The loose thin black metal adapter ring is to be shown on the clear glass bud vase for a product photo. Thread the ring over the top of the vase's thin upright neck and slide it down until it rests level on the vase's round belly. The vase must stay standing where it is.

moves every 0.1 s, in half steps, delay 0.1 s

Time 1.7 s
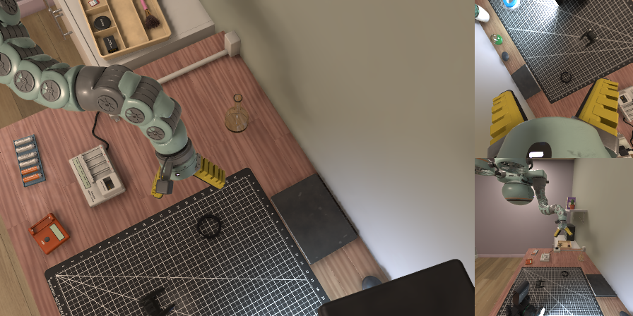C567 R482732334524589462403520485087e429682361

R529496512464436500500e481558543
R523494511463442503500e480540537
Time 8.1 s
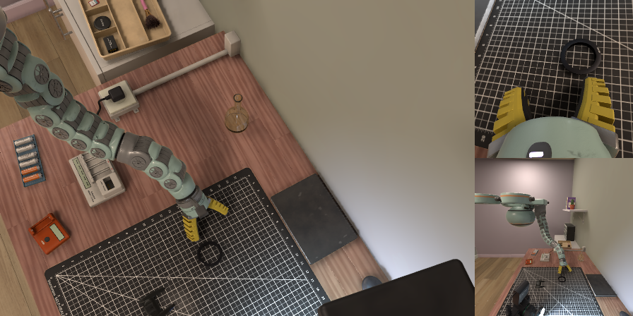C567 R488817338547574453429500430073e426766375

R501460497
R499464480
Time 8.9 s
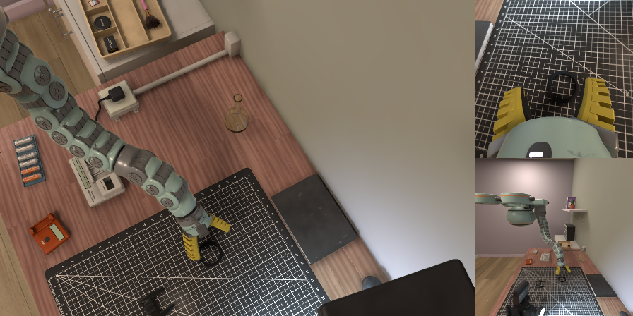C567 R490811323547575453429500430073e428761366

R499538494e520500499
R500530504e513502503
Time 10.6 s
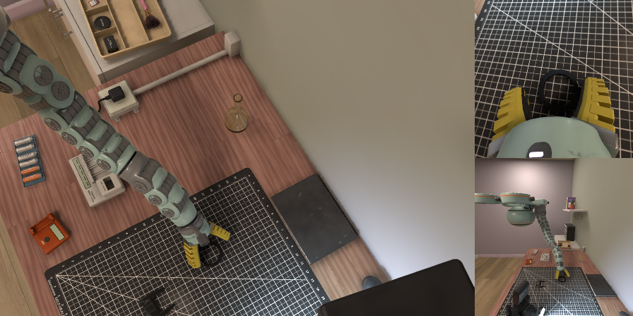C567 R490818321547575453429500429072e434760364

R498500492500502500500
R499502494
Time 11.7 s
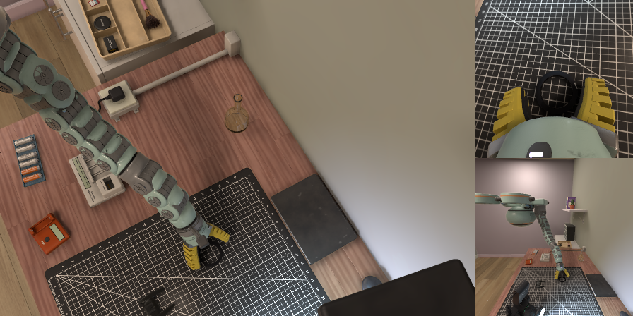C567 R490818320547574453429501430072e434759364

hold
R500504496500500500490
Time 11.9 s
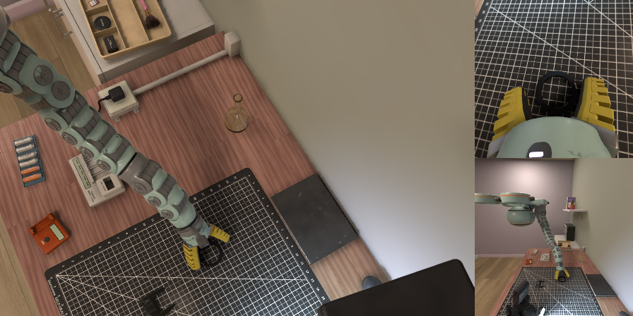C567 R490818320547574453429501430071e434759364

R499504494500502500487
hold
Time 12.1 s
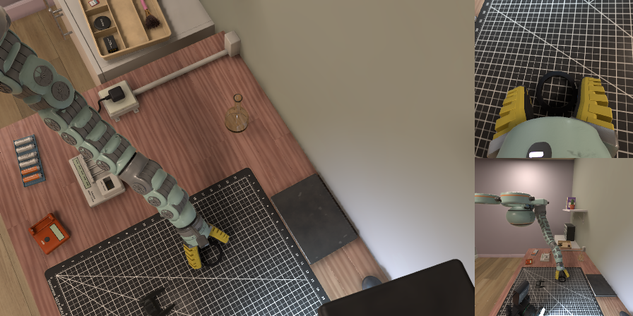C567 R490818320547575453429501430066e434759364

R500506496
R500504496
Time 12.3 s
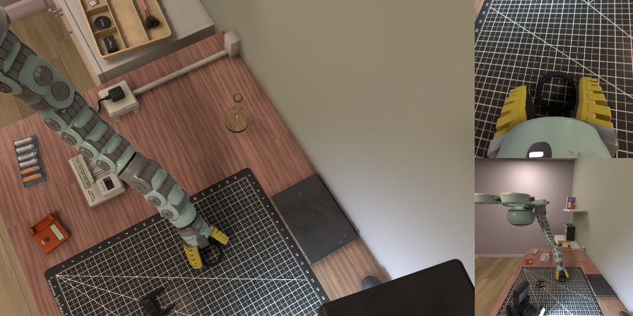C567 R490818320547575453429501430063e434759364

R501494497498500501500
R502478499
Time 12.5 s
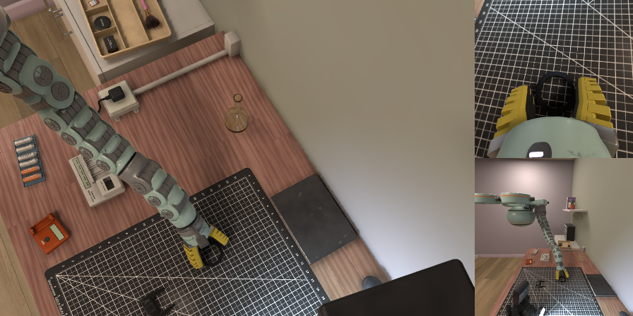C567 R490818320547575453429501430059e434760364

R503458501
R500444504
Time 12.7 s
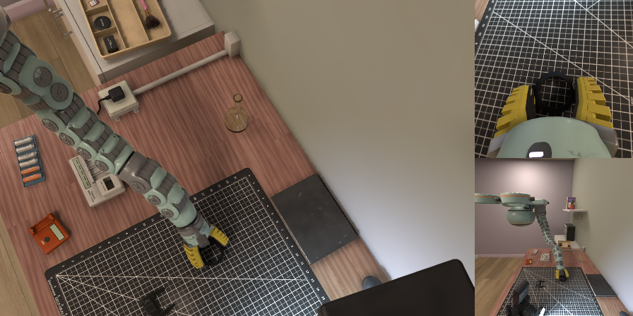C567 R490814320547575452429500430058e433760364

R502430513500498500500
R505432524500496500500e480490501
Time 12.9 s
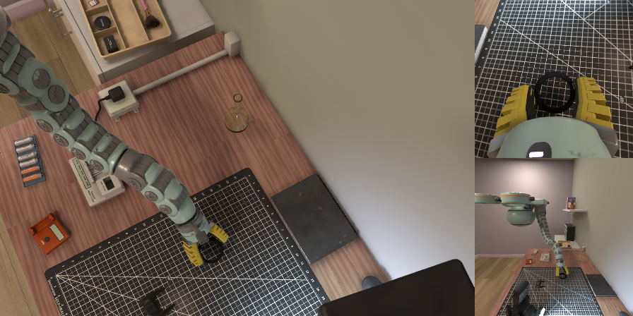C567 R490808321547575452429500430058e430760364

R506444530500494500500
R506460526
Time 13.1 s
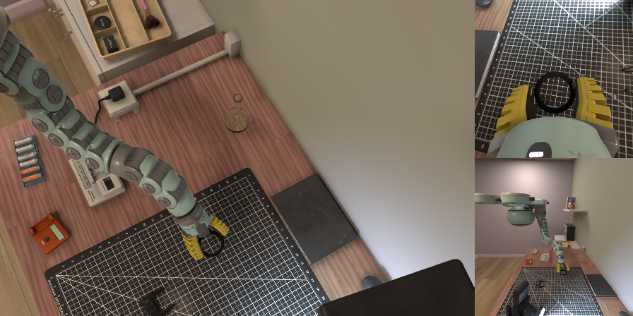C567 R490800324548574453430500429058e428759364

R504476518500498500500
R504486512
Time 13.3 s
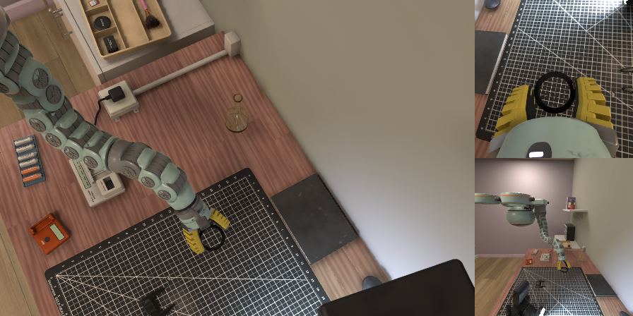C567 R491797326548574454431500428058e427758364

hold
hold
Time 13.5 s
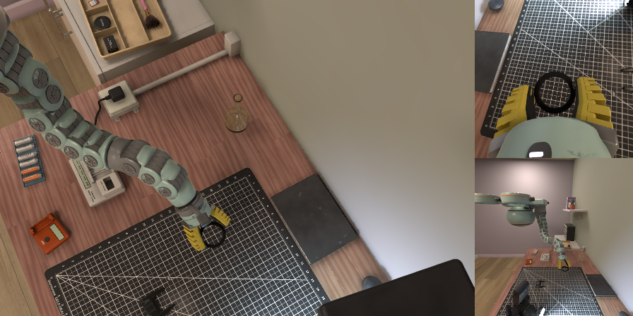C567 R491795327549574454431500427058e426758365

hold
hold
R503494510500498500500
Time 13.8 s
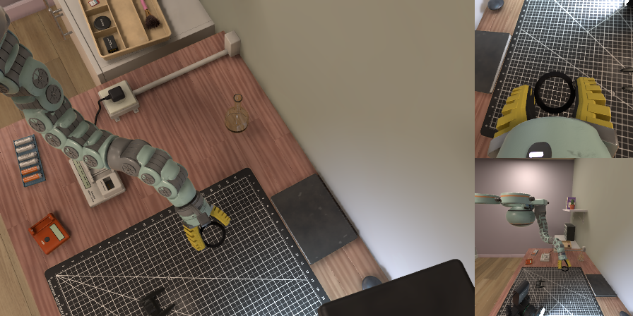C567 R491795327548574454431500427058e427758365

R505488524500496500500
R510478546500492500500
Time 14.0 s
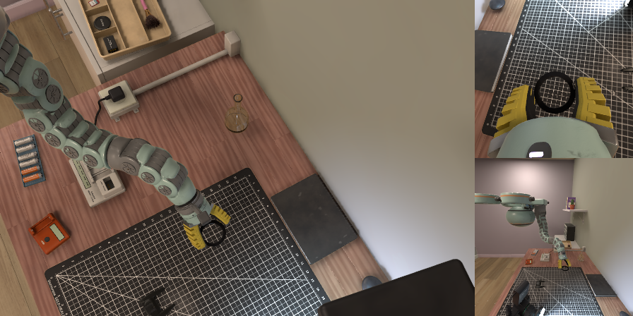C567 R491794329549574454432500427058e426758365

R513470565500488500500
R517464583500486500500
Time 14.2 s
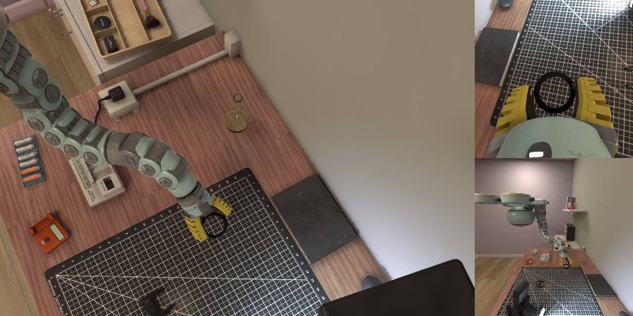C567 R492791334551574456434500424058e426758367

R518462594500484500500
R519464600501484502500
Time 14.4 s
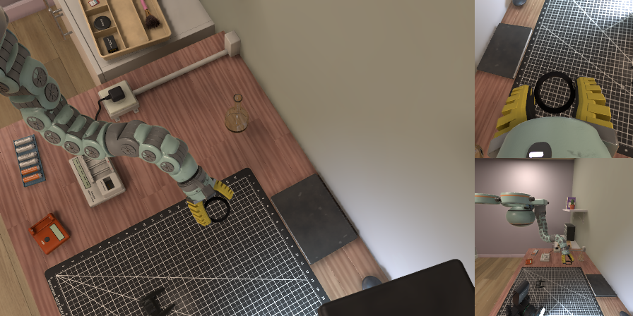C567 R494787344553574459439500421058e426758371

R521464604500484500500
R521468604502482499500
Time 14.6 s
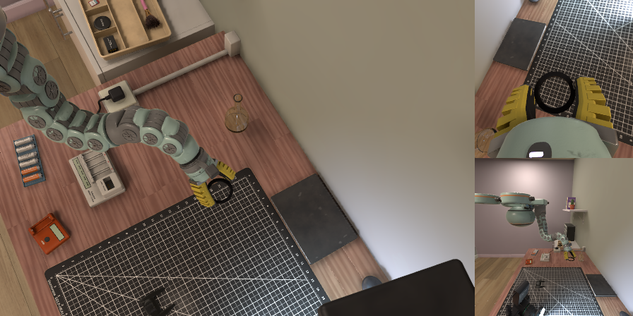C567 R495784354555574462444500417058e427757375

R522472606502482499500
R522474606500484500500e521490559
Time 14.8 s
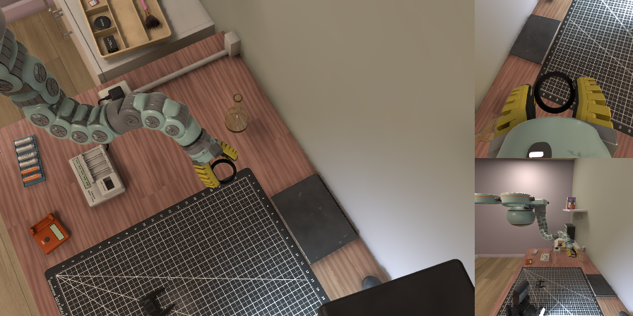C567 R497780366558574466450500414058e428756380

R520478606501484502500e521490563
R520482606501482502500
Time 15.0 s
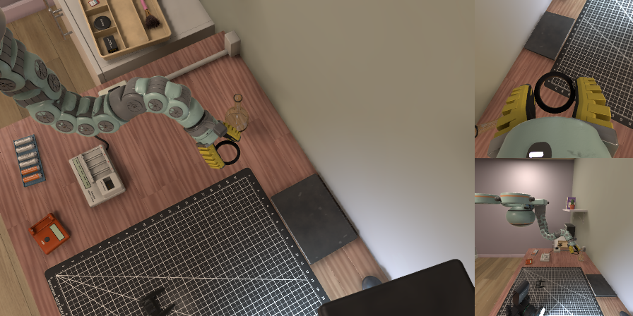C567 R500777381560575471456500410058e431754390

R522484606500482500500
R520490606500482500500
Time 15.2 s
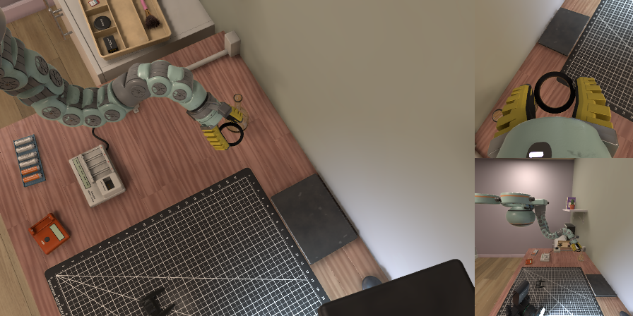C567 R501775389562574474461500408058e432754393

R519494605500482500500
R516496595500484500500
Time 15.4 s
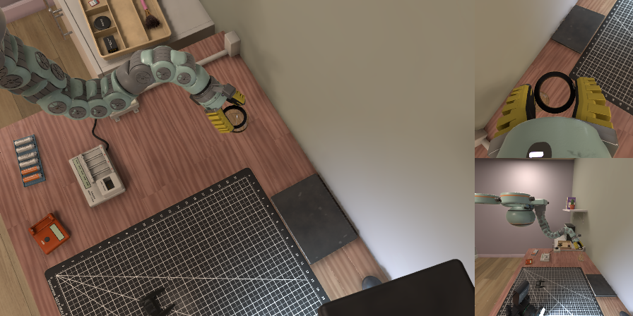C567 R503775401563575478467500405058e434752399

R514498580502486499500
R509502558502490499500
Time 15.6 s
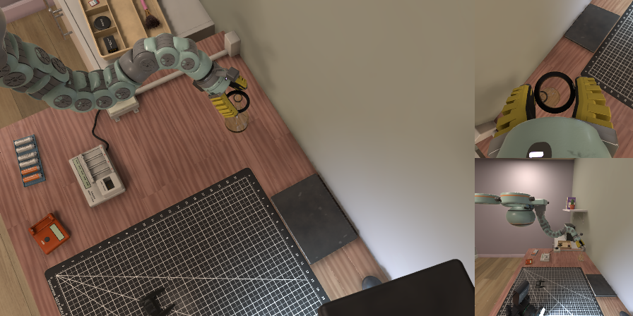C567 R505774413564575483474500403058e436750408

R506500535500494500500
R504498516
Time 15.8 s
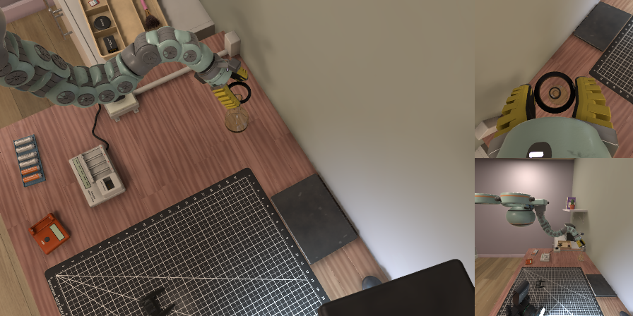C567 R506774417565575484476500403058e436750410

hold
hold
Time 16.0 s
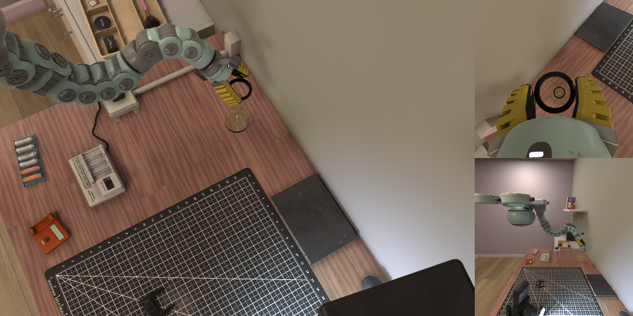C567 R506774418565575484477500403058e437749411

hold
hold
R498510496
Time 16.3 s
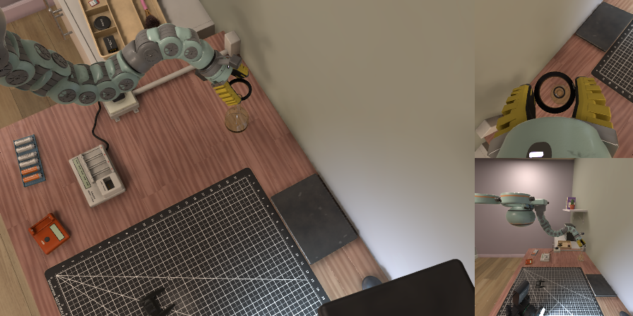C567 R506774418565575484477500403058e437750411

R497522495
R496538493
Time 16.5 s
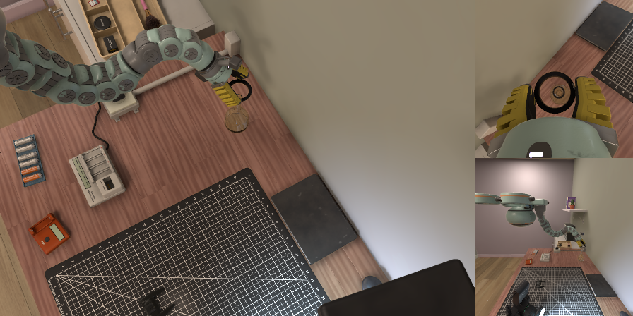C567 R505777417565575484477500403058e436751410

R496550493
R497560495
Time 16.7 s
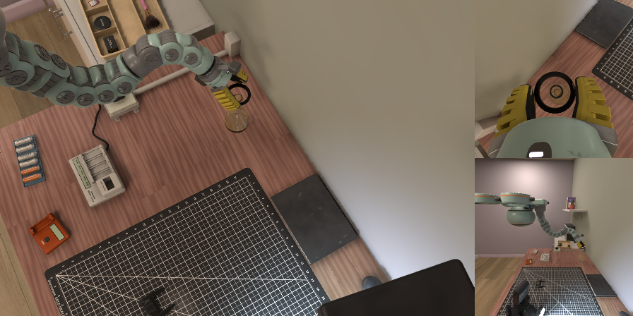C567 R505782416564575484476500403058e435753409

R499564498
R500564500
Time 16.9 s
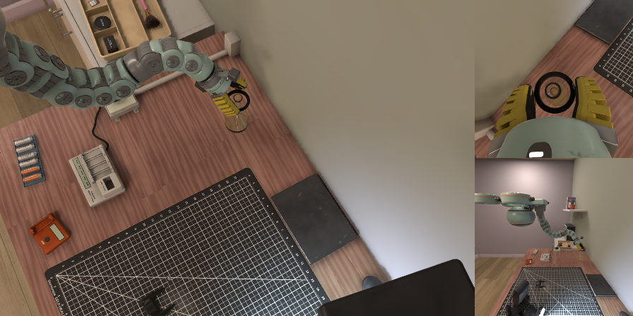C567 R505787416565575484476500403058e434755409

R500562500
R498554501
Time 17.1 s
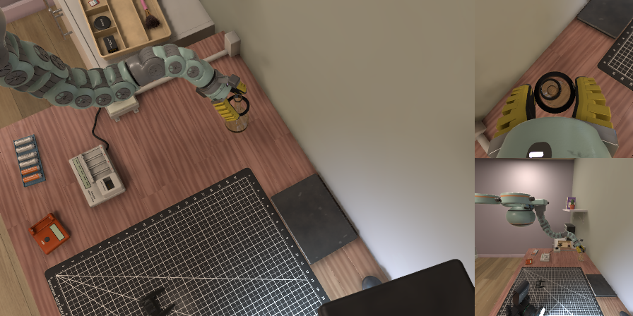C567 R505795416564575484476500403058e433757409

R499542503
R500528500
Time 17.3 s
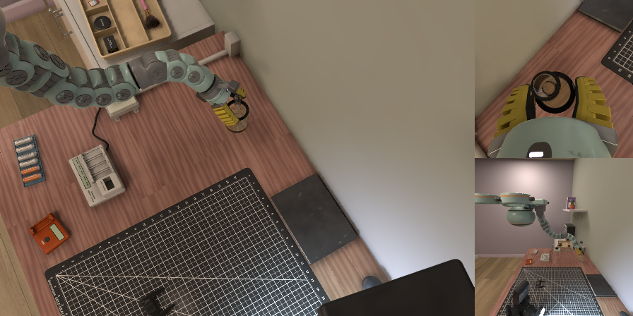C567 R505800416564575484476500403058e433759409

R500514500
R500506500
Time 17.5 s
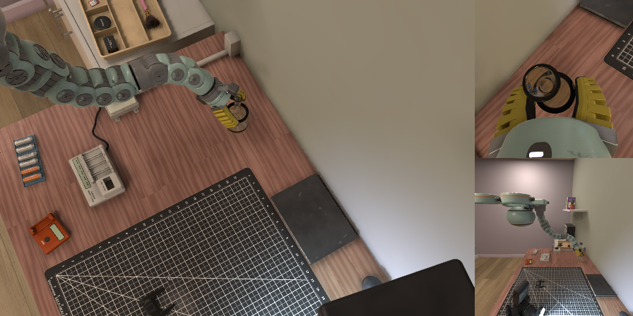C567 R505803416565575484476500403058e433760409

hold
hold
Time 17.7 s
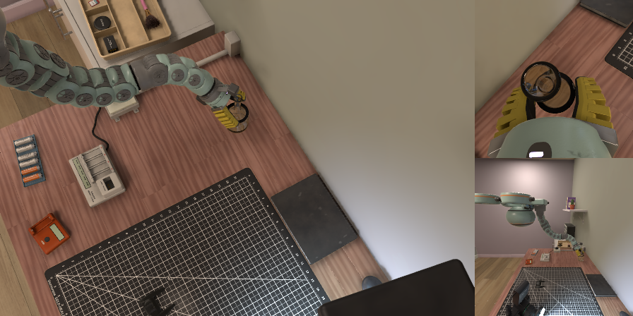C567 R505803416565575484476500403058e433760409

hold
hold
R500500500500500500530
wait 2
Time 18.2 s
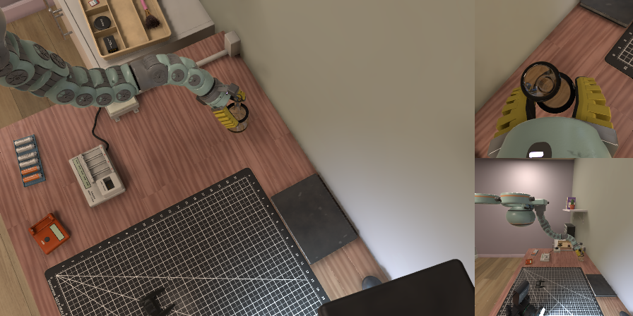C567 R505803416565575484476500403058e433760409

hold
hold
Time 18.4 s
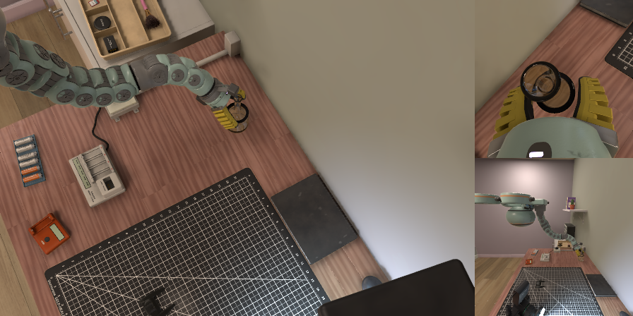C567 R505803416565575484476500403072e433760409

hold
hold
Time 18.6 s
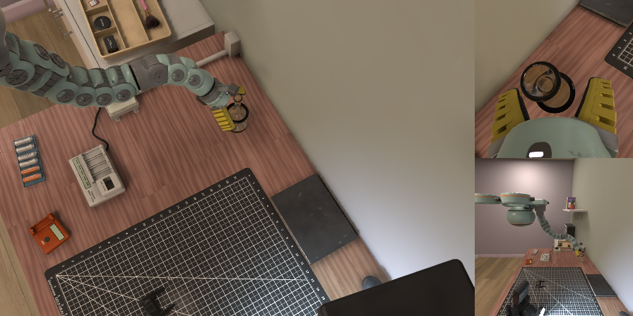C567 R505803416565575484476500403083e433760409

hold
R496498502
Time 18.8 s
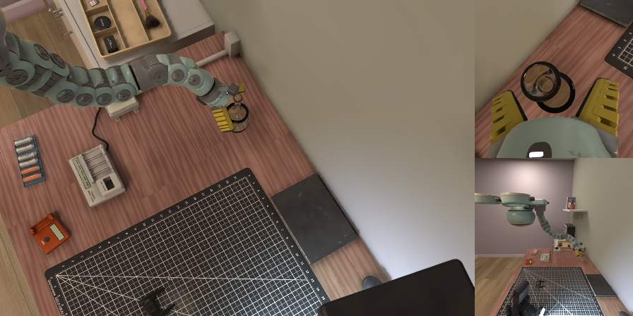C567 R505803416565575484476500403087e433760409

R488494504
R476486505
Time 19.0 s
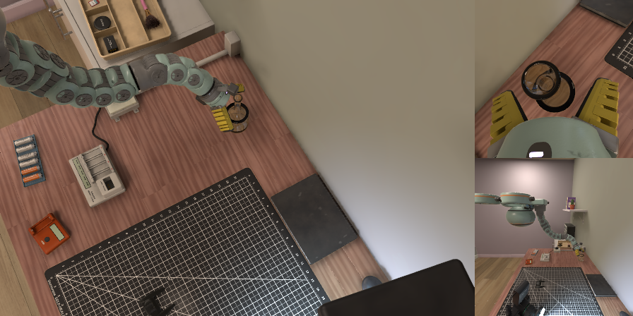C567 R504803416565575484476500403087e433760409

R462474510e462510501
R448468513e454510503
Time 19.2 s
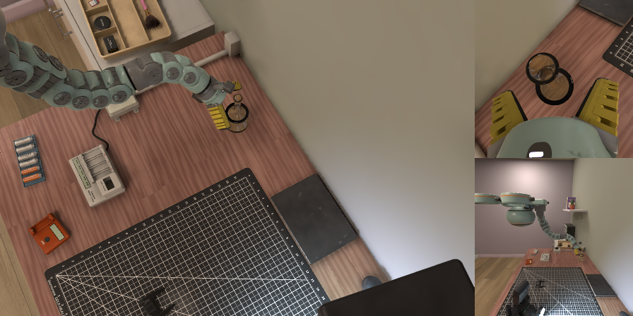C567 R501801417565575485477500403087e430761409

R441460516500500500500e452506502
R441460516e456502502
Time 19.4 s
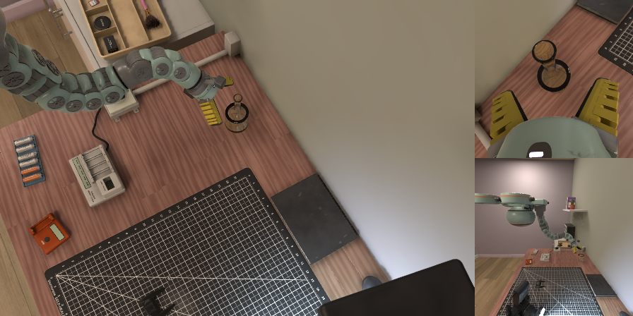C567 R495797419565575485477501403087e425762409

R447462515e462500504
R457472513e470498504
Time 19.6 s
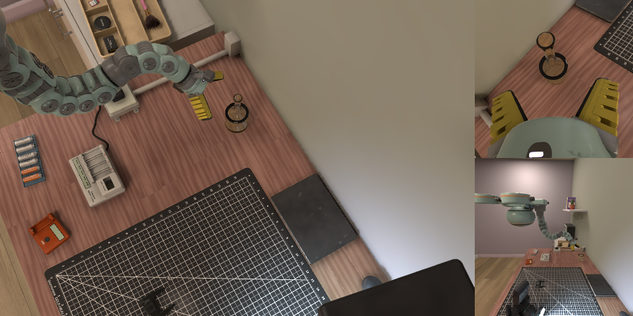C567 R489792420565574485477501403087e420762409

R472482507e481498503
R486490503
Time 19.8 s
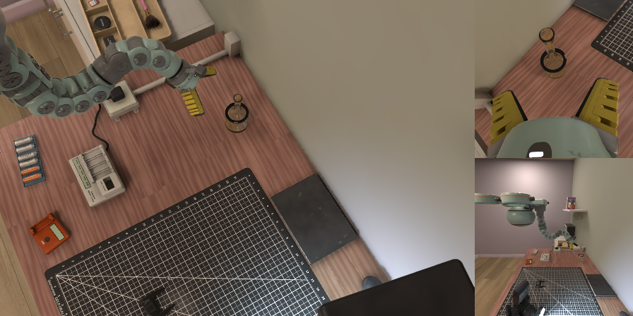C567 R484789421565574485477501403087e417762409

hold
R498500501
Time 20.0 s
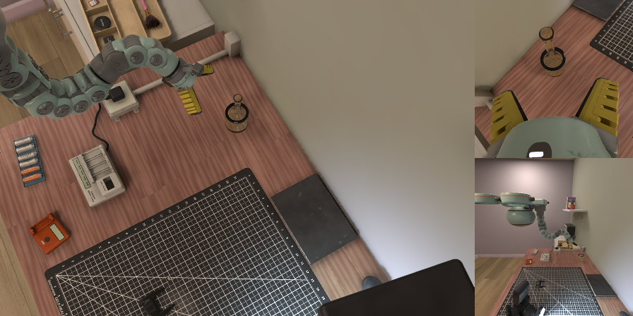C567 R483788421565574485477501403087e416762409

hold
hold
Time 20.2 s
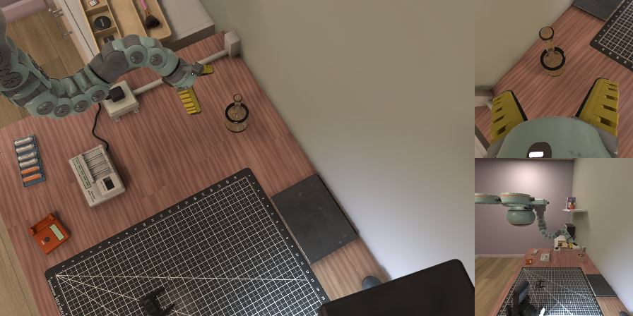C567 R483788421565575485477500403087e416762409

hold
hold
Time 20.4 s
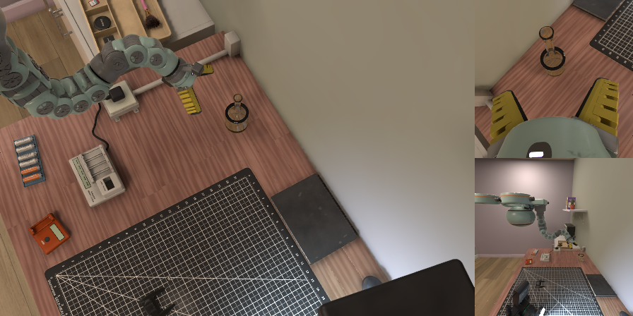C567 R483788421565575485477500403087e415762409

hold
hold
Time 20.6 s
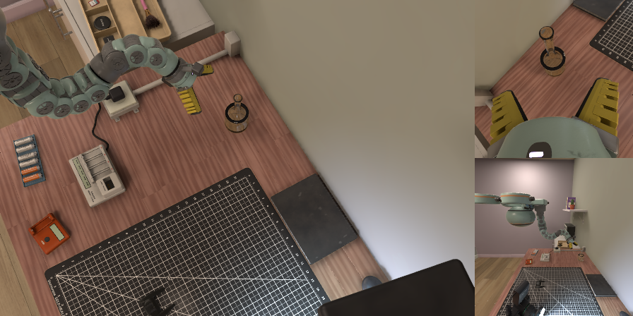C567 R483788421565575485477500403087e416762409

hold
hold
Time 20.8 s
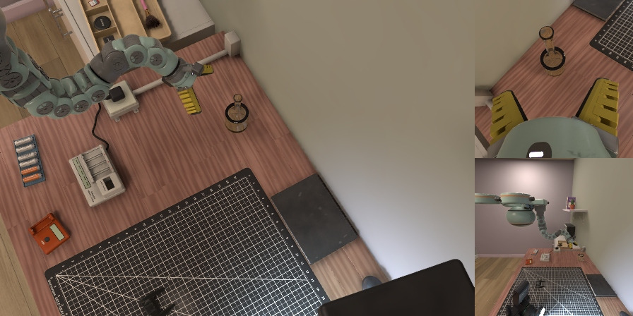C567 R483788421565575485477500403087e416762409

done
